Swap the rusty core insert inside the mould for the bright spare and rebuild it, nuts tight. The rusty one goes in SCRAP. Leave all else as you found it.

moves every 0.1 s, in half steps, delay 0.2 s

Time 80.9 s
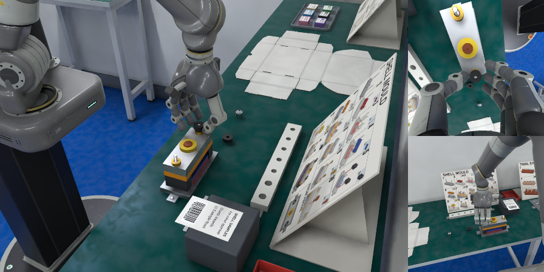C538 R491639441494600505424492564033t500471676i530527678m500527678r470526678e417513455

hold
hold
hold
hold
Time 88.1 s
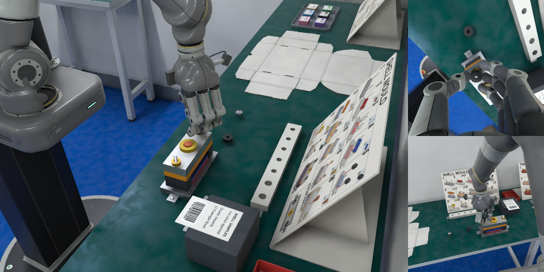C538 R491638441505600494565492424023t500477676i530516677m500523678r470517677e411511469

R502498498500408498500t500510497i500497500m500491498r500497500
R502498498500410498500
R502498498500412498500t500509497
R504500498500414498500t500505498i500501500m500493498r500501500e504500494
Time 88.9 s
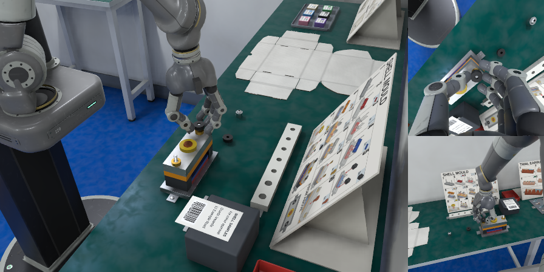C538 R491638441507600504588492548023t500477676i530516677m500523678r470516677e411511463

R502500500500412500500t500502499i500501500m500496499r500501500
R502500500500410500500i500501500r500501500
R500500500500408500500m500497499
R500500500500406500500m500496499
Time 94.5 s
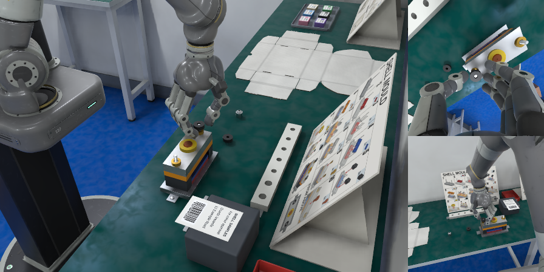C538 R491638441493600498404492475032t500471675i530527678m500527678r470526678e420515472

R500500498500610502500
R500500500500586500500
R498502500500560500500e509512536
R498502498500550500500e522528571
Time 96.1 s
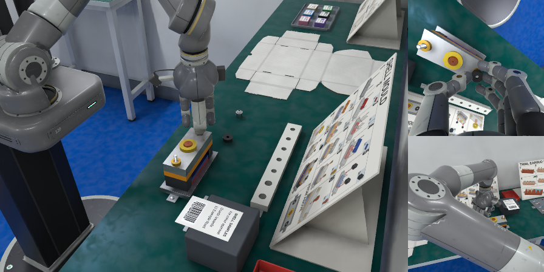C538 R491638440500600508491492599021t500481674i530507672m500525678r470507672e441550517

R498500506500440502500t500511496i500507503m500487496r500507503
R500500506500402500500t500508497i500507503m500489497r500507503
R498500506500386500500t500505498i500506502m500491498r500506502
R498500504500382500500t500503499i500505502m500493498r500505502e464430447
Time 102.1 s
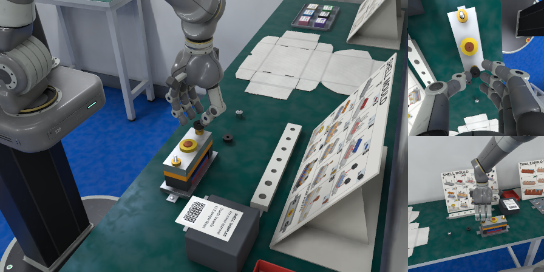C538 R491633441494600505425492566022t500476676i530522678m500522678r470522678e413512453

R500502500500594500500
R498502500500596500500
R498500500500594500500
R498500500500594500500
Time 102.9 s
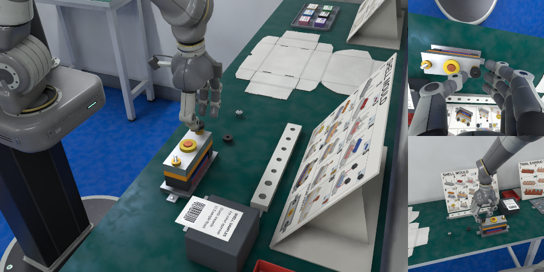C538 R491633441504600507547492588034t500470676i530528678m500527678r470527678e408510456

R500500500500584500500
R500502500500584500500
R500502502500582500500
R500502502500582500500
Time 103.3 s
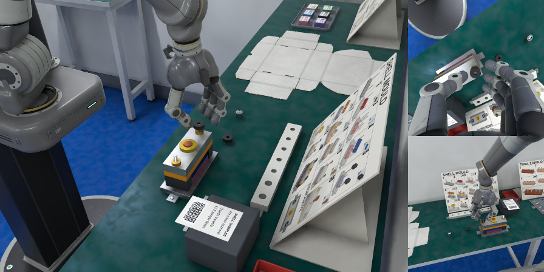C538 R491634441507600503591492540034t500470676i530528678m500527678r470527678e406510457

R498502500500584500500
R498502500500584500500
R500506502500576500500
R502518502500546500500
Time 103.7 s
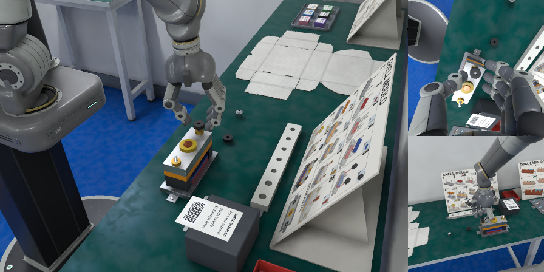C538 R491634441508600499597492477034t500470676i530528678m500527678r470527678e406509458

R500524500500516500500t500505500i500494500m500495500r500494500
R498516500
R500504500t500505500i500494500m500495500r500494500
R500500500t500501500i500499500m500499500r500499500
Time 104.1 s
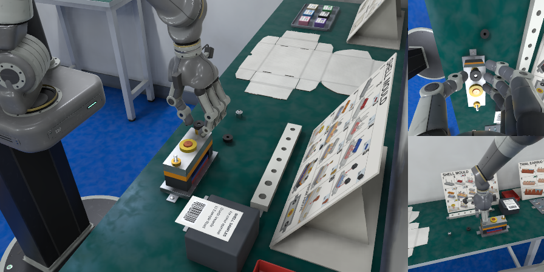C538 R491638441507600496586492450030t500472676i530525678m500525678r470525678e408510459

Rt500509497i500495498m500495498r500495498
Rt500519492i500490496m500489496r500490496
R500500500500492500500t500525489i500487495m500486495r500487495
R502498498498460500500t500522491i500492497r500491497
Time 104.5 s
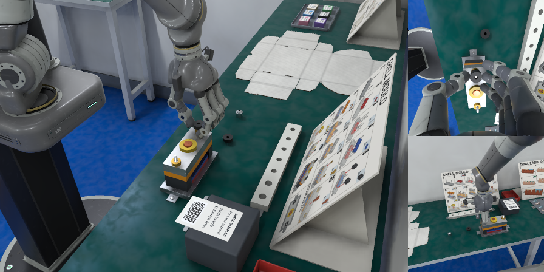C538 R491638441507600497586492450023t500476675i530520677m500523678r470519677e408510459

R504498498500428500500t500519492i500495499m500484495
R504498496500416500500t500514495i500500501m500484495r500500501
R504498498500414498500t500511496i500502501m500487496r500502501
R504500500500412498500t500508498i500504502m500489497r500504502
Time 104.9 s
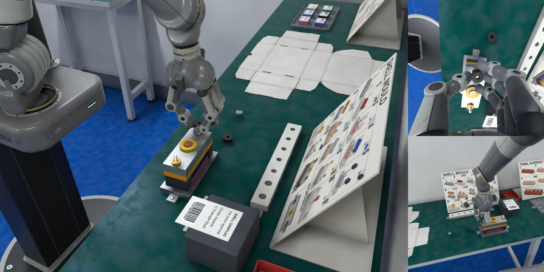C538 R490638441507600499599493485021t500480674i530509674m500525678r470509674e408510457

R504500500500412500500t500506499i500505502m500490498r500505502
R504500500500414500500t500504499m500491498
R504500500500414500500t500503499i500504501m500493498r500504501
R502500500500412500500t500502499i500504501m500494498r500504501
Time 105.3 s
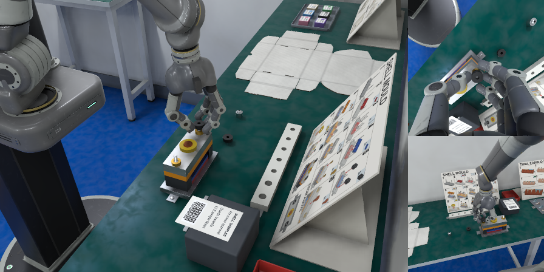C538 R491638441507600504587492548022t500478675i530514676m500524679r470513676e409510456

R502500500500410500500t500502499m500495498e516504498
R502500500500408500500t500503499m500494498
R502500502500408500500t500507498i500499500m500492498r500499500
R500500500500406502500t500511496i500497499m500491497r500497499
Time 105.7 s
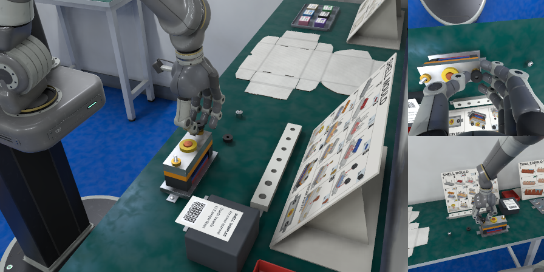C538 R491638441503600507537492593023t500476675i530517677m500523678r470517677e412511454

R500500500500402502500t500512496i500496499m500491497r500496499
R500500502500400500500m500490497
R500500502500398500500t500509497i500499500r500499500
R498498502500406500500t500508497m500491497
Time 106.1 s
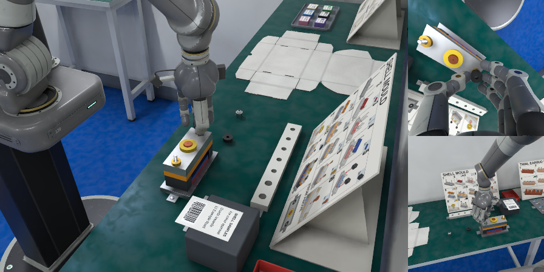C538 R491638440497600507465492593022t500478675i530515676m500523678r470514676e414512452

R498492502500444500500t500506498i500501501m500492498r500501501
R498482502500482500500i500502500m500493498r500502500
R498474502t500505499i500502501m500492498r500502501
R498474500t500504499
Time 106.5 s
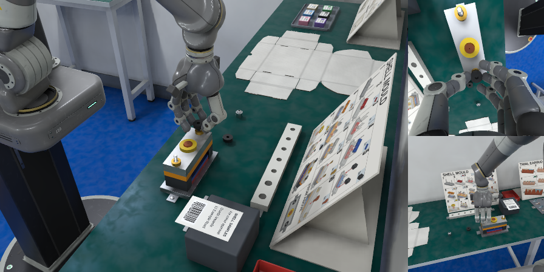C538 R491637441494600505421493561022t500477675i530515677m500523678r470514677e414512451

hold
R500496498t500505499m500493498
Rt500504499
Rt500503499i500501500m500494498r500501500
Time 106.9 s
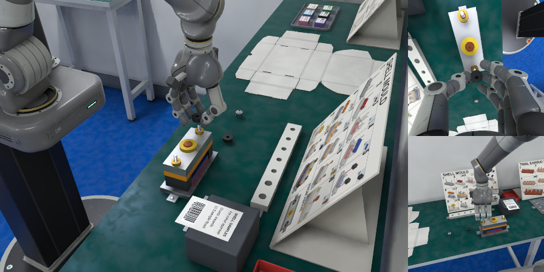C538 R491633441494600505421493561023t500477675i530517677m500523679r470516677e412511452

R500500502500506502500t500502499
R500498510500530502500t500501500m500495499
R501498520500556500500i500501500r500501500
R499498528500574498500t500504499m500494498
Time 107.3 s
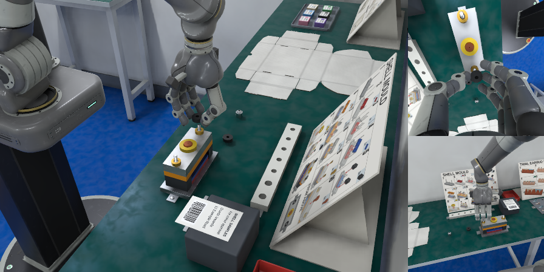C538 R491633441493600505425492565023t500476676i530517677m500523678r470517677e413512452

R497498532500584500500i500499500r500499500
R499496532500586500500i500499500r500499500
R499496530500586500500
R499496530500586500500
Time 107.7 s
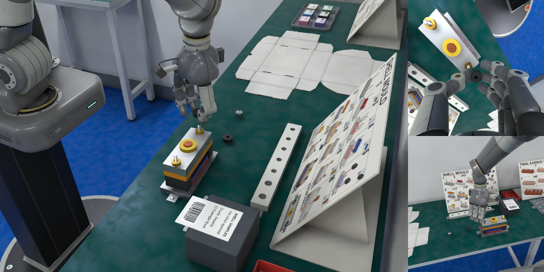C538 R491632447497600507473492596023t500476676i530518677m500523678r470517677e409510455

R499498530500584500500t500504499i500501500m500495499r500501500
R497498530500582500500t500503499
R499496530502580498500
R499496530502578498500
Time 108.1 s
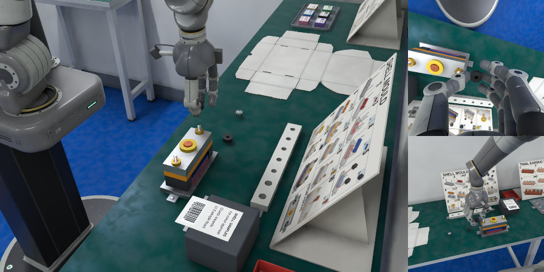C538 R491632454502600507537493593023t500476676i530517677m500523678r470517677e406509457

R499498528500578500500
R499502526500578500500t500504499
R499504526500576500500
R499510524500576500500m500494498
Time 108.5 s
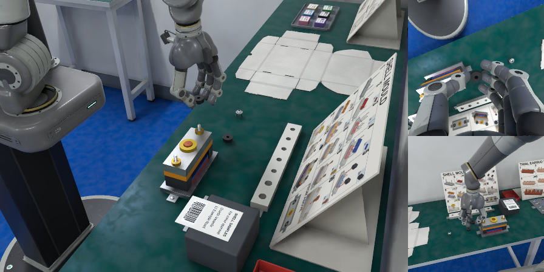C538 R491631461507600504583492555023t500476676i530518677m500523679r470518677e403509459

R501520520502578500500
R500532516502578500500t500503499m500495498
R500558508500576500500
R498584502500570500500
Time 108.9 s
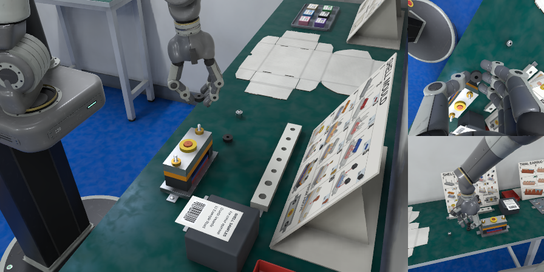C538 R491635465508600500600492499023t500476676i530518677m500523678r470518677e405509461

R500598500500542500500t500504499m500494499e567522518
R500596500500514498500i500499500r500499500
R498570500
R498540500500500498500t500503499m500495499
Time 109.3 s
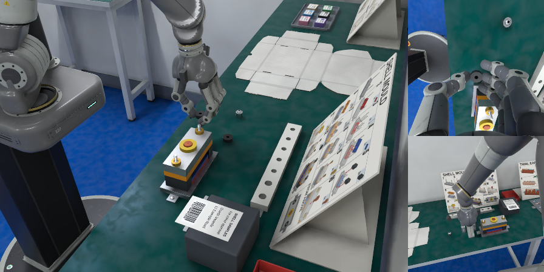C538 R491653466507600497591493459023t500476676i530518677m500523679r470518677e420514464

R498518500t500501500i500501500m500498499r500501500
R500508500t500499500m500501500
Rt500497500i500503500m500502499r500503500
Rt500496500i500504500m500503499r500504500
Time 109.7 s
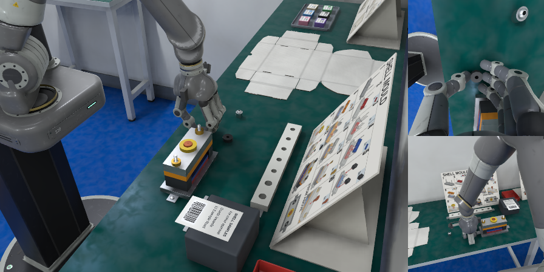C538 R491661466507600497591492459024t500477676i530518677m500524679r470517677e424516465

Rt500494500i500505500m500504499r500505500
Rt500491501i500508500m500505500r500508500
Rt500491501m500502500
Rt500490502i500505501r500505501
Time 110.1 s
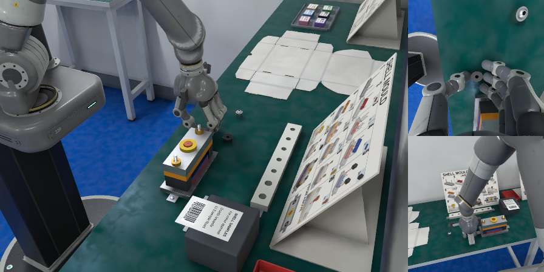C538 R491661466507600497591492459029t500475675i530522677m500528678r470522677e424516464

R496500500t500488502i500505501m500502500r500506501
R496482500t500478501i500512500m500510500r500513500
R498458500t500469500i500520500m500519500r500520500
R500426500500500502500t500482500
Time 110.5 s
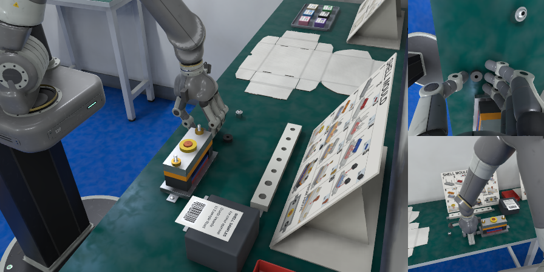C538 R491661466507600497591492459040t500466676i530530678m500530678r470530678e422515464

R500406498502500504500t500495500
R500398492502500504500t500503500
R497404478502500506500m500501500
R494436444
